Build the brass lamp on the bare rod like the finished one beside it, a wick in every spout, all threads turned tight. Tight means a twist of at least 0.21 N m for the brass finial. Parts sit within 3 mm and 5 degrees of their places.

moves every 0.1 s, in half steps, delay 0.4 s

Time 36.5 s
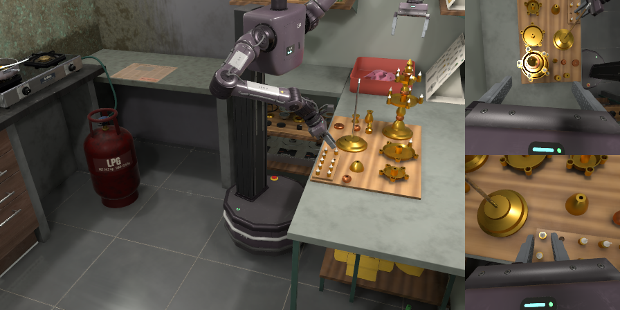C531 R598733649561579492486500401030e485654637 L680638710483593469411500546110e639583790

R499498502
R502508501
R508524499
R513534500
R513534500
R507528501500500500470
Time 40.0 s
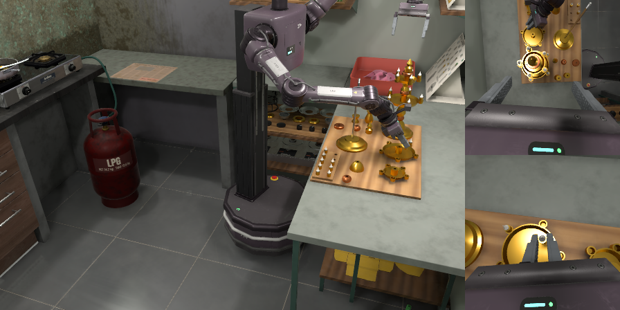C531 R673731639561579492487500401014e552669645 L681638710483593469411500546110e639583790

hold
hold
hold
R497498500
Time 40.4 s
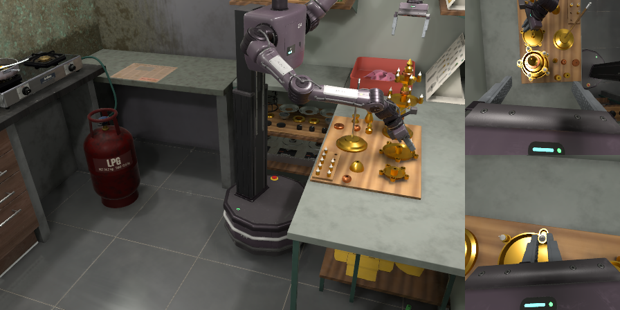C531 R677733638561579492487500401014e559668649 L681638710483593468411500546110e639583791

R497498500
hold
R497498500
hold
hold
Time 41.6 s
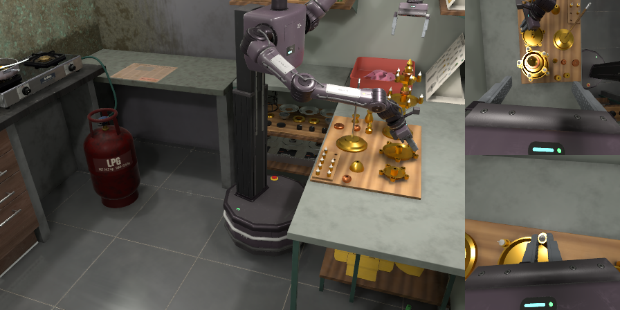C531 R680733637561579492487500401014e563666652 L681638710483593469411500546110e639583790

R496508502
hold
hold
hold
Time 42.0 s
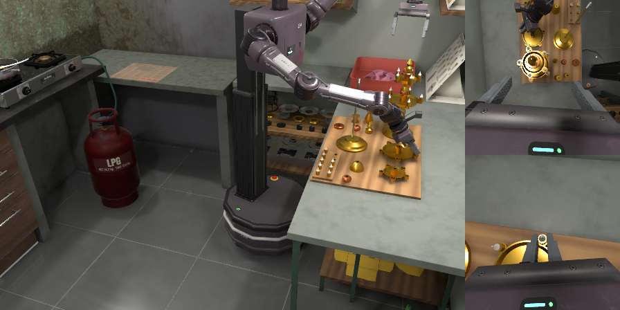C531 R682738637561579492487500401014e566667655 L681638710483593468411500546110e639583791

hold
hold
hold
hold
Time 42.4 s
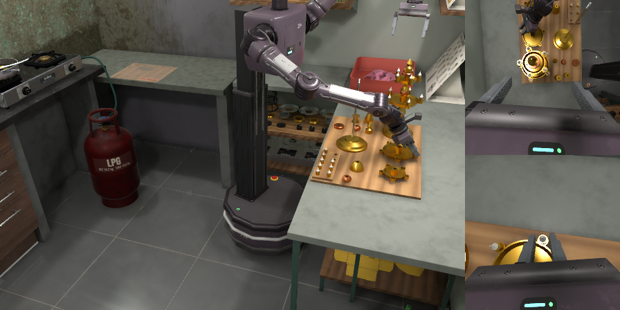C531 R682739637561579492487500401024e566667656 L681638710483593468411500546110e639583791

hold
R494496501
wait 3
R483480504
R465462505500500500503
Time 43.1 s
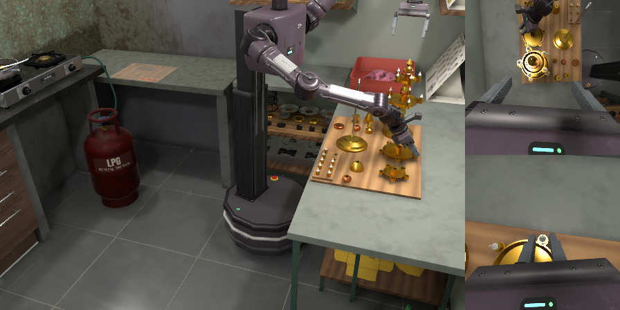C531 R682739637561579492487500401024e566667655 L681638710483593468411500546110e639583791

R438452500
R415450500502498501506
R400458495500496503500
R393472492501496506500
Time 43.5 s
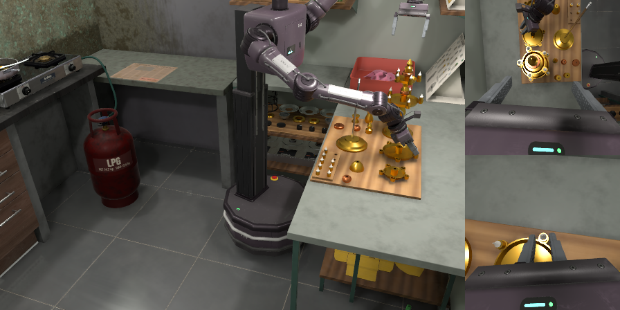C531 R680736637561579492487500401024e564667654 L681638711483593468411500546110e639583791

R390484489502496507500
R390492489502496507500
R388498488501494506500
R389500486501494506500
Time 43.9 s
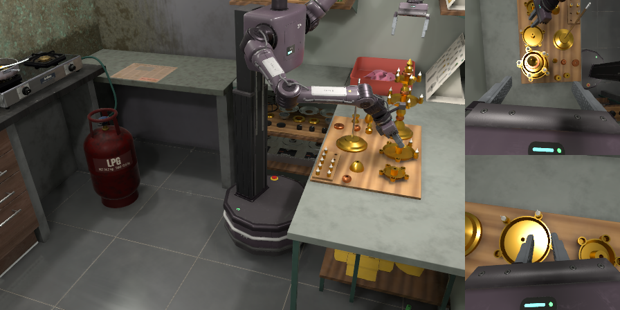C531 R661727637560580493488499401030e546668641 L681638710483593468411500546110e639583791

R386504487502496507500
R388508488502496507500
R389512486501496506500
R392516486501496506500
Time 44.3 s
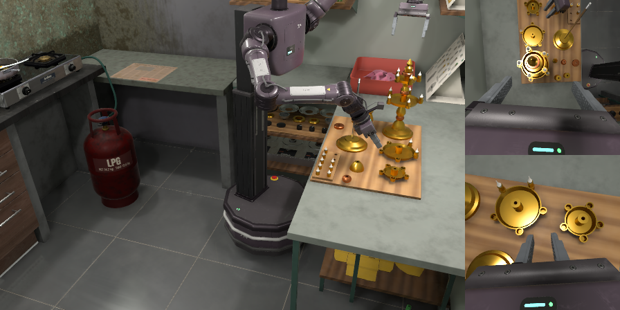C531 R637725634556582495492499400030e525666634 L681638710483593469411500546110e639583790

R394520487
R400522490502496504500
R418520492
R444516495500498503500
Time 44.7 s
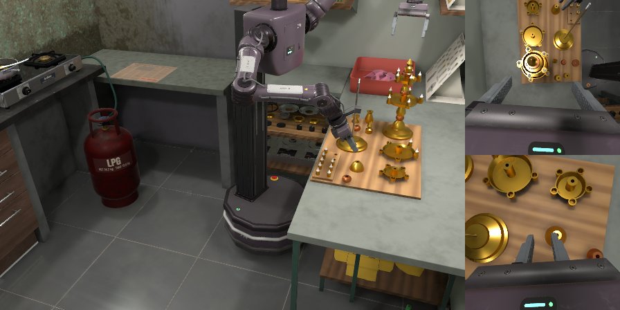C531 R613727631553585497495499400030e504661633 L680638710483593469411500546110e639583790

R472510500
hold
hold
hold
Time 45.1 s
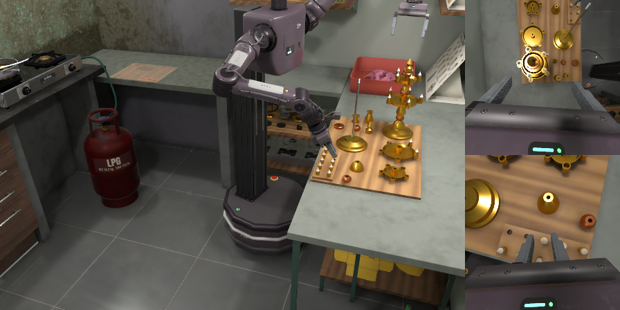C531 R593732629551586499497500400030e487652635 L680638710483593469411500546110e639583790

hold
hold
hold
R500498503
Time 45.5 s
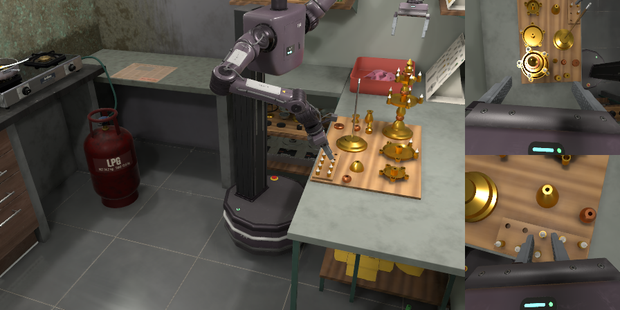C531 R591733628550587499497500400030e485650636 L681638710483593469411500546110e639583790

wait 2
R500498503
hold
R502508501
R504524501
R509536502
R510536500
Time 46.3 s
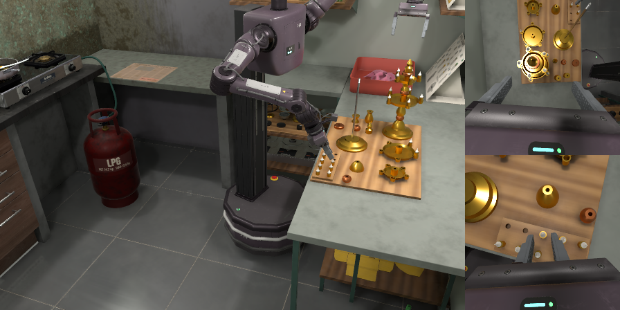C531 R591733629550587499497500400030e485650636 L680638710483593469411500546110e639583790

R506528502500500500470
R502514504
R500504503
hold
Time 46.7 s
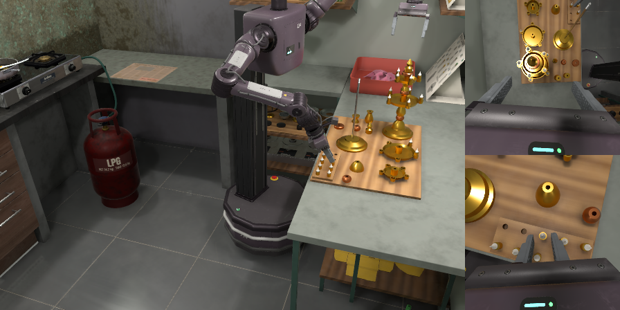C531 R593738629550587499497500400030e487653635 L680638710483593469411500546110e639583790

hold
hold
hold
hold
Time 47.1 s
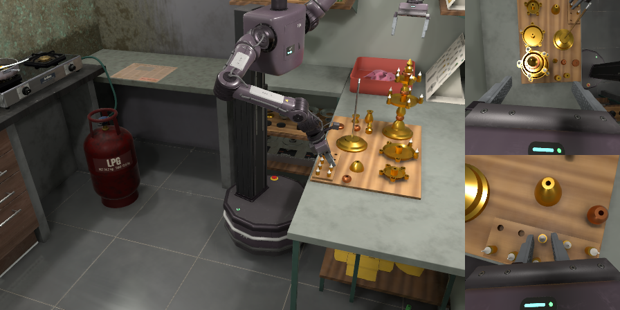C531 R594742628550587499497500400030e488655635 L680638710483593469411500546110e639583790

hold
R499482502
R502464501
R514458509500496500500
R530458520500492500500
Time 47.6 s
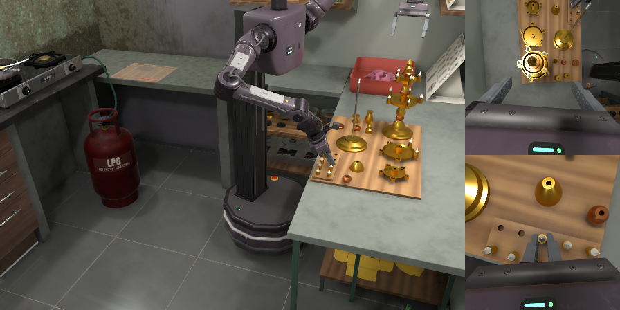C531 R594742629550587499497500400015e488656635 L681638710483593469411500546110e639583790

R557458532500488500500
R576460540499484502500
R588466544499484502500
R591472547500484500500
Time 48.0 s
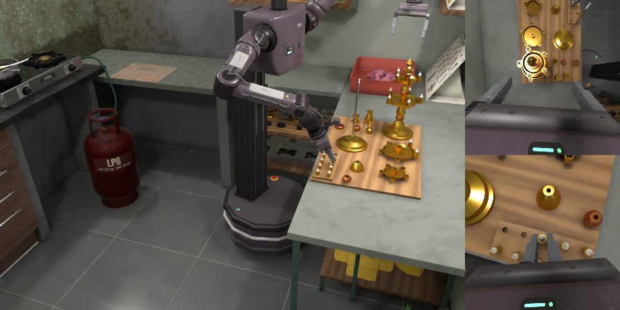C531 R595736629550587500498500400015e488654635 L680638710483593469411500546110e639583790

R593480548500484500500
R593486548498484499500
R591492550498484499500
R591498550500484500500
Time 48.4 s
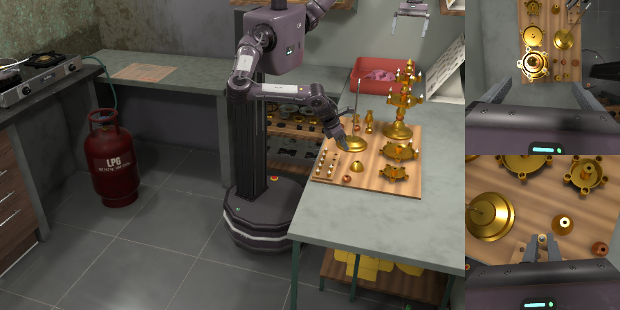C531 R610728637550587505509500400015e502660633 L681638710484593469411500546110e639583790

R590508551500486500500
R586514553498486499500
R579522555498486499500
R570526553500488500500
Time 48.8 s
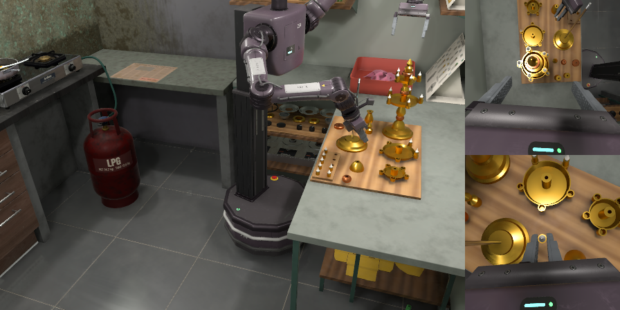C531 R631725647549587511522500402015e523665633 L681638710483593469411500546110e639583790

R551528545500490500500
R532522534500492497500
R512512517
R499502504
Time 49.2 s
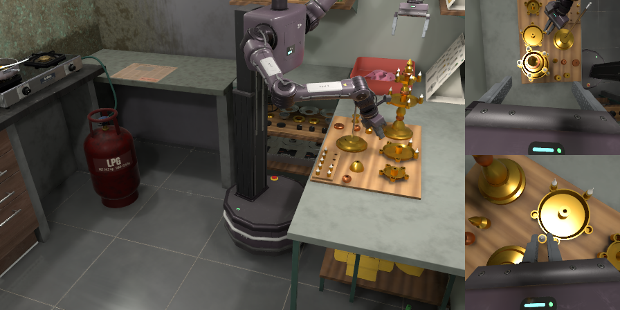C531 R651729658547587516533500405015e544667640 L681638710483593469411500546110e639583790

hold
hold
hold
hold
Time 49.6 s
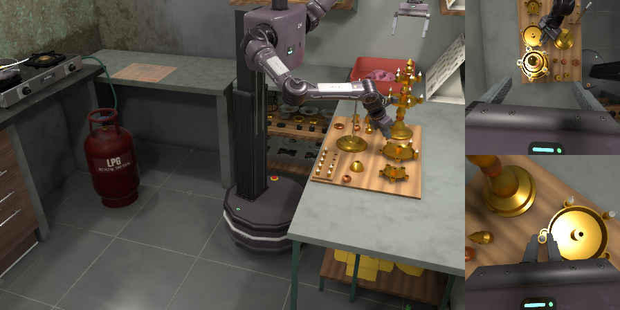C531 R660734666546587519538500408015e553668645 L681638711483593468411500546110e639583790

hold
R496498499
hold
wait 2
R512496502
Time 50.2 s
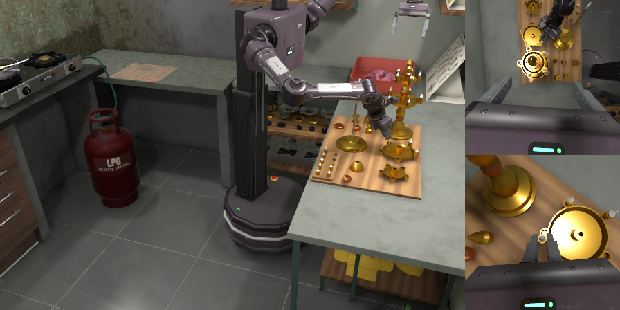C531 R659734666547586519538500407015e553668645 L681638710483593468411500546110e639583790

R523496503
R517506504
R504516501
R497522500
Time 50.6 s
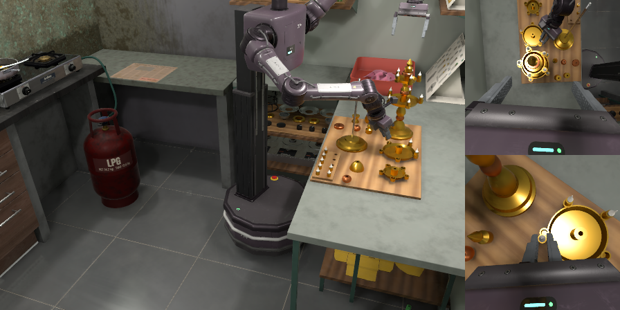C531 R659734665547586519538500407015e552668645 L681638710483593468411500546110e639583790

R497520500500500500510
R497514500500500500509
R497508500
hold
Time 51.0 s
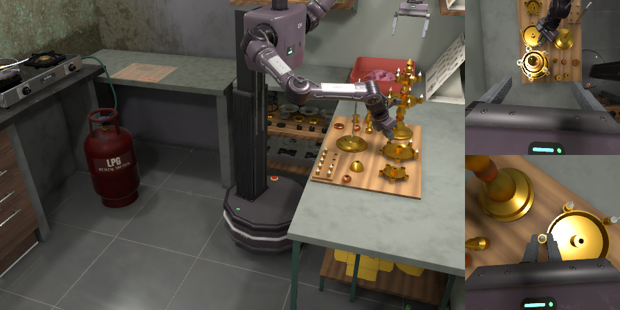C531 R663736666546587519538500408015e556668647 L681638711483593468411500546110e639583790

hold
hold
hold
hold
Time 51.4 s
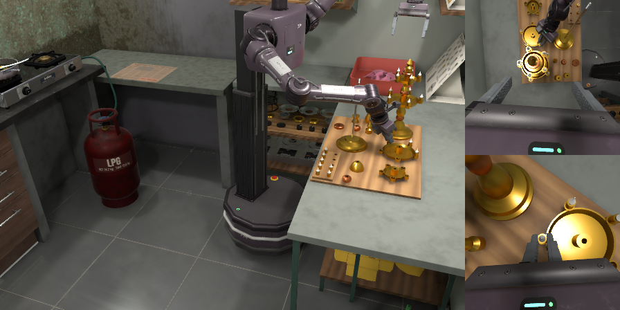C531 R663739666546587519538500408021e556669648 L681638710483593468411500546110e639583790

R488482498
R479466493500500500503
R469458487
R458462481500500500506
R439468470500502500500
R420476462500506500500
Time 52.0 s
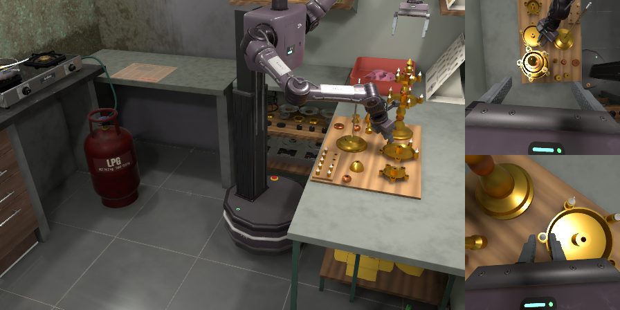C531 R662737665546587519538500408024e556668647 L681638710483593468411500546110e639583790

R407480462500510500500
R403486467502512501500
R402490474502516501500
R400494480500520500500
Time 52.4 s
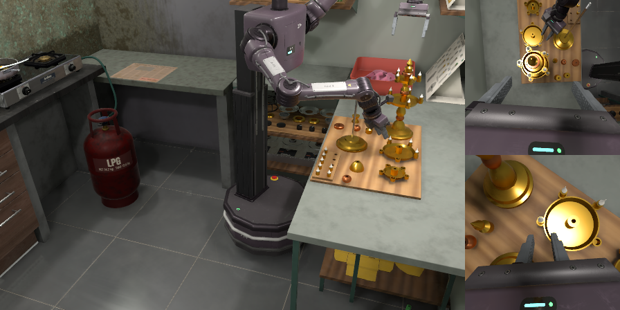C531 R651729660547587518537499407030e546667641 L681638710483593468411500546110e639583790

R399498487500522500500
R400502493500522500500
R399506497500522500500
R401512501500522500500
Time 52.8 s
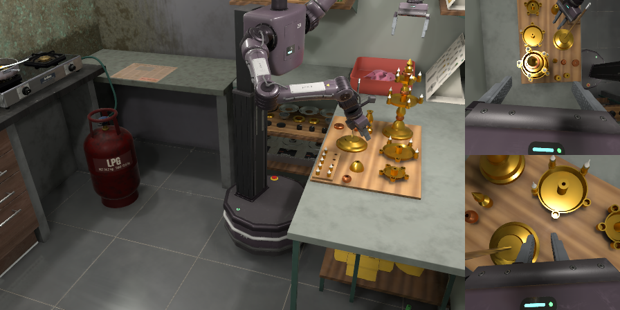C531 R630727653548587513526500403030e525666634 L681638710483593469411500546110e639583790

R404518503500520500500
R411522507500516500500
R431520508500512500500
R452516507502506501500
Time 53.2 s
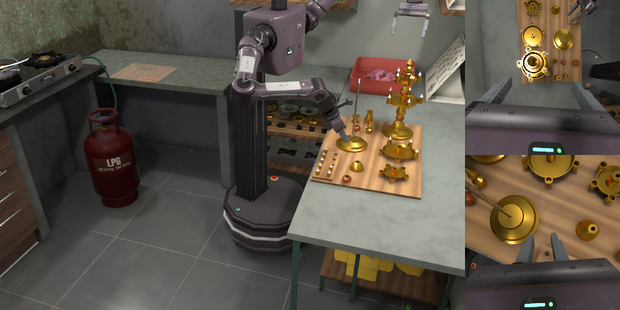C531 R607728651550587504509500400030e502661633 L681638710483593469411500546110e639583790

R476510504
R493502502500502500500
hold
hold
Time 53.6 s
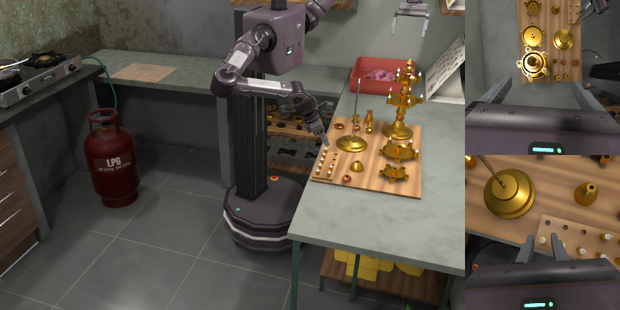C531 R590732653550587499498500400030e485653636 L680638710483593469411500546110e639583790

R503516503
R509534502
R509538502500498500500
R507532501500498500470
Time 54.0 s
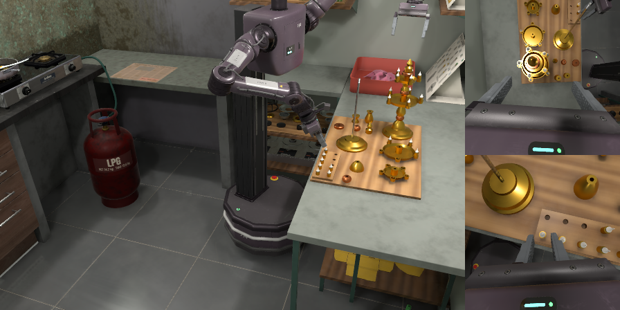C531 R589733653550587498497500400030e483651636 L681638710483593469411500546110e639583790

R504520501
R503510503
hold
hold
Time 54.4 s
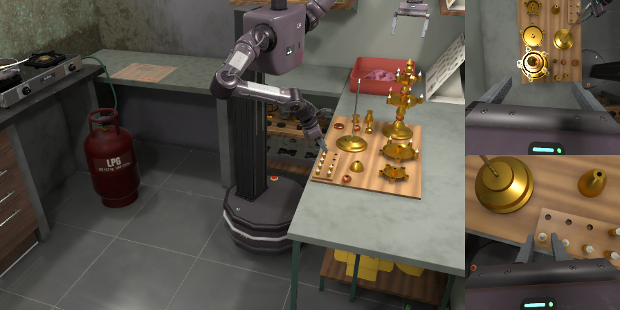C531 R590740653550587499497500400030e485655636 L681638710483593469411500546110e639583790

hold
hold
hold
R499482502
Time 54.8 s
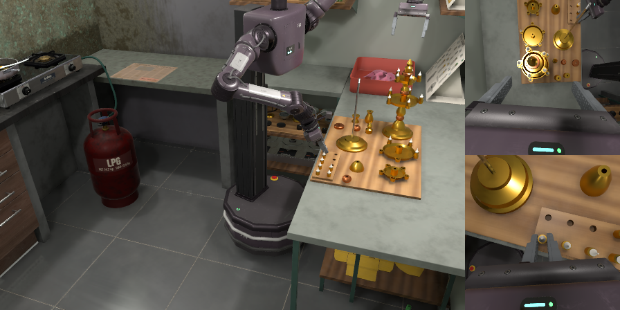C531 R591742653550587499498500400015e486657637 L680638710483593469411500546110e639583790

R502464501
R519454495500502500500
R544452487
R570456478500504500500
R590460473
R599466471
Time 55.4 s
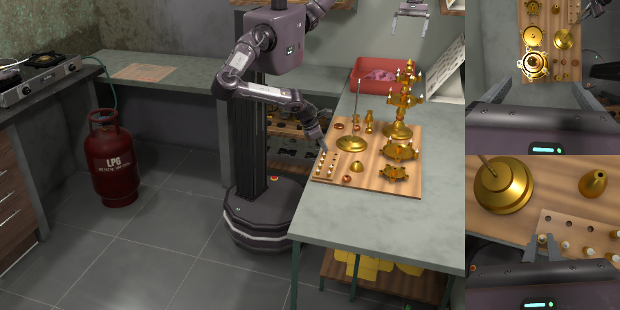C531 R591738653550587499498500400015e486655636 L681638710483593469411500546110e639583790

R602476470
R605484473
R604490474
R604500474
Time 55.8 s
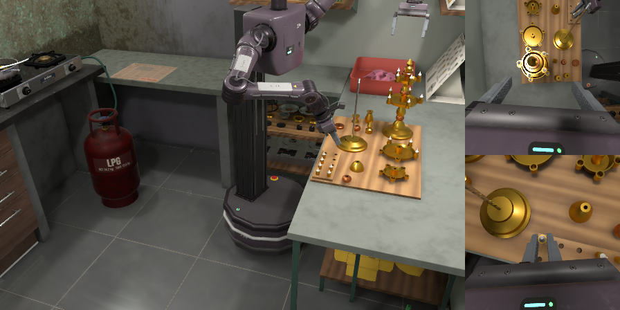C531 R606729648550587498495500400015e498661634 L680638710484593469411500546110e639583790

R604510472498498499500
R600520473
R591528474498498499500
R569530479
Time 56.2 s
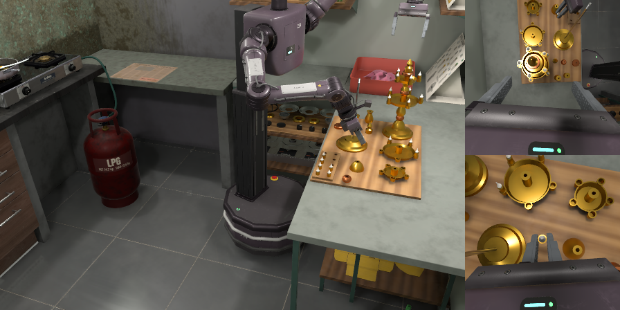C531 R629726641550587498496501400015e520666634 L681638710483593469411500546110e639583790

R544526484
R519514492
R503504497
hold
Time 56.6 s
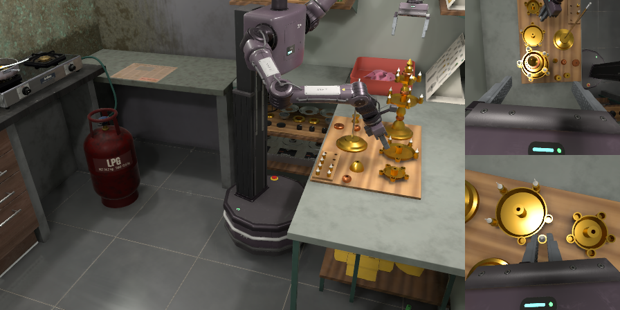C531 R651730635549587499497501400015e542667639 L681638710483593469411500546110e639583790

hold
R509496495
R520496491
R517506496
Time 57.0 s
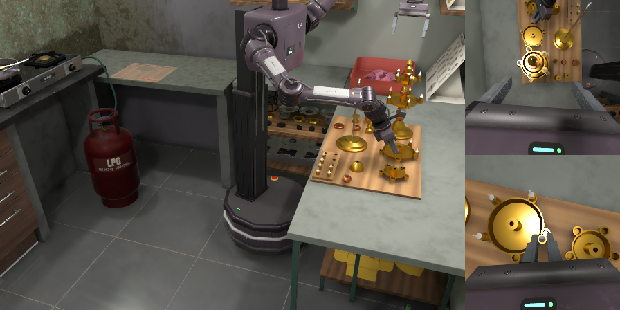C531 R658734633550587499497500400015e548666641 L681638710483593468411500546110e639583791

R504518498
R497522500
R496520499500500500510
R497512500500500500509
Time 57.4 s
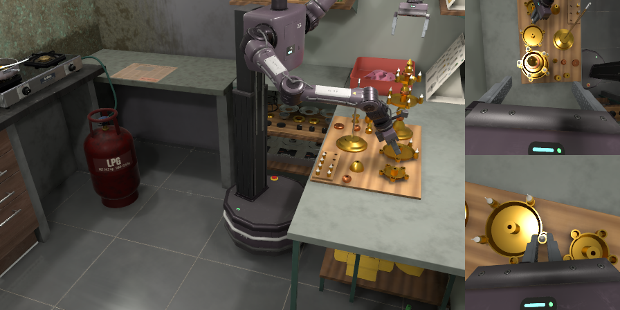C531 R660733632550587499497500400015e551665643 L681638710483593469411500546110e639583790

R499506502
hold
hold
hold
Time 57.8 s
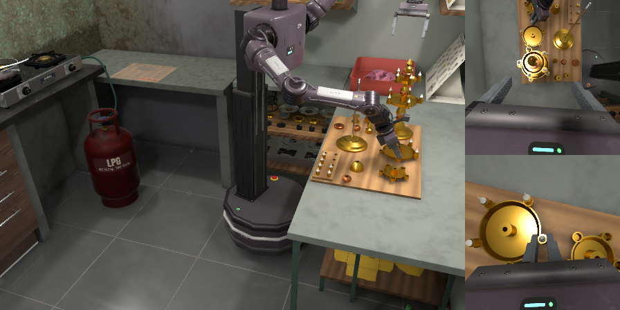C531 R661738631550587499497500400015e553666644 L681638710483593468411500546110e639583791

hold
hold
hold
hold
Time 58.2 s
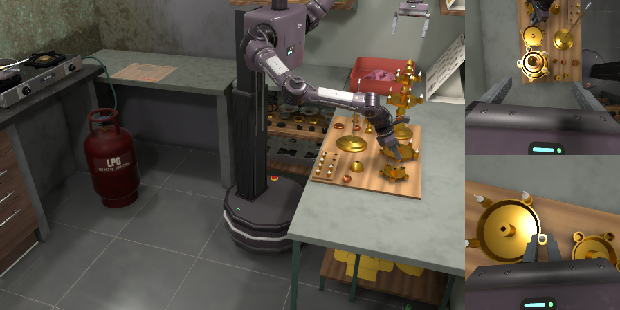C531 R661739631550587499497500400015e553667644 L681638710483593468411500546110e639583790

R487482503
R476464501
R462450502500500500503
R449446505500500500506
R430454510
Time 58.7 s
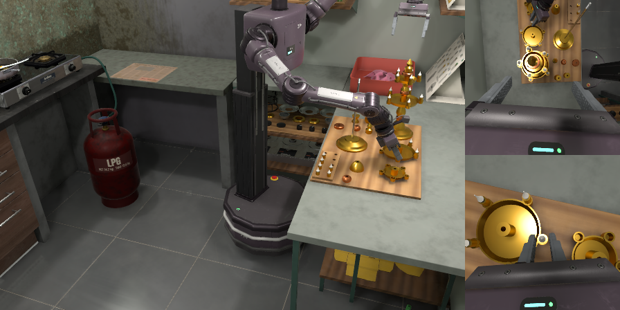C531 R661739631550587499497500400024e553667644 L681638710483593468411500546110e639583790

R412466513
R402480515
R399488515
R399496515
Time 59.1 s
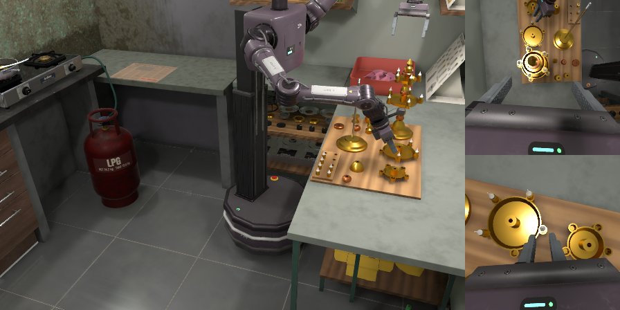C531 R654730632550587498497500400024e544665639 L681638710483593468411500546110e639583791

R401502517
R399506518
R399510518
R399514518
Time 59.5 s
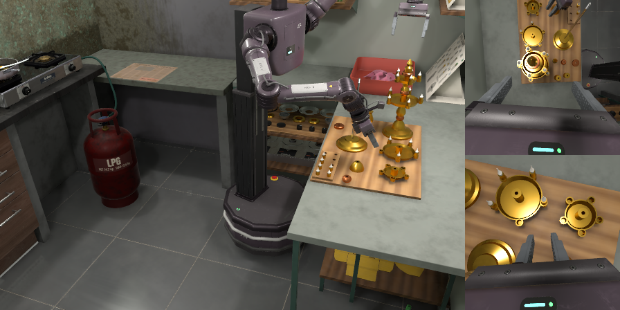C531 R634724635550587498497500400030e524665633 L681638710483593468411500546110e639583790

R401518517
R406522516
R412526515
R433524512
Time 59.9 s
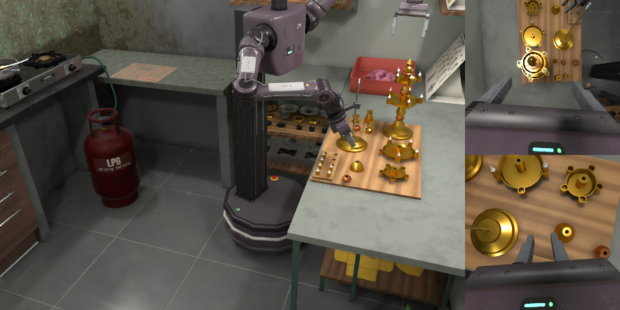C531 R612725638550587498497500400030e502661633 L681638710483593469411500546110e639583790

R454518509
R478508505
R492502504
hold
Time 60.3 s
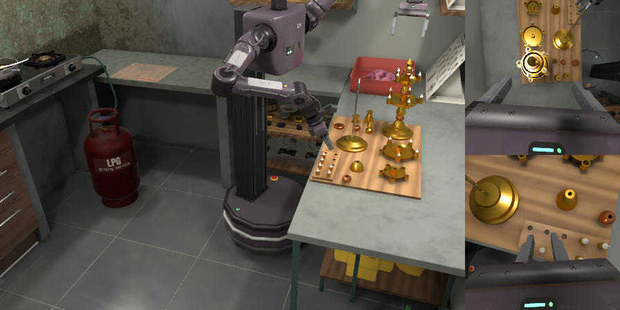C531 R591730642550587498497500400030e484650636 L680638710483593469411500546110e639583790

hold
R504516501
R507532501
R509536502
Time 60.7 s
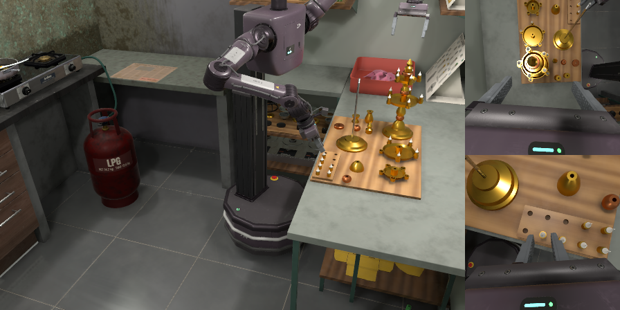C531 R585733643550587499497500400030e479646638 L681638710483593469411500546110e639583790

R509532502500500500470
R506522502
R502510501
hold
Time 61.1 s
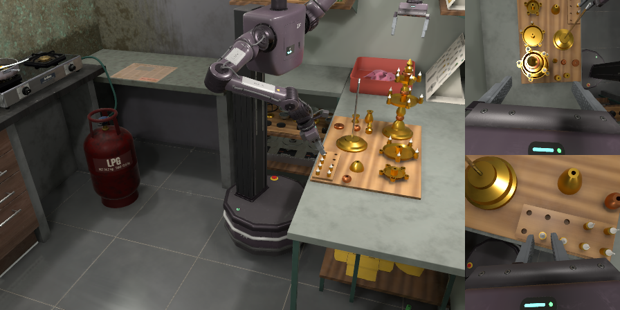C531 R586737643550587499497500400030e481649637 L680638710483593469411500546110e639583790

hold
hold
hold
hold
